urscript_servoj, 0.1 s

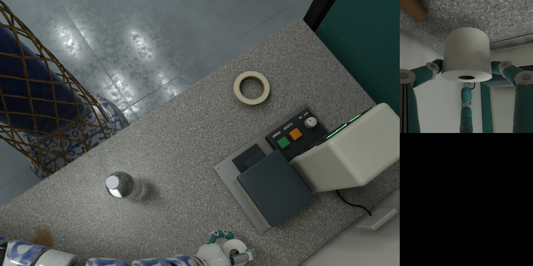R joints 13 29 -29 1 16 -18 -89, 856 372 116, 27 61 -74, -65 68 33, 62, tips 0 -45 146, 37 26 146, -23 13 143. Torso joints 599. Camera 715 348 939, -20 14 -97, 57 82 0
servoj([0.2321, 0.5047, -0.5006, 0.0121, 0.2777, -0.3056, -1.5559])
rq_move(145)
set_thumb([0.000, -0.045, 0.146])
set_index([0.037, 0.026, 0.146])
set_middle([-0.023, 0.013, 0.143])
set_torso([0.599])

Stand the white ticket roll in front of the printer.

servoj([0.2331, 0.5056, -0.5009, 0.0151, 0.2799, -0.3108, -1.5527])
rq_move(171)
set_thumb([0.000, -0.032, 0.144])
set_index([0.025, 0.008, 0.142])
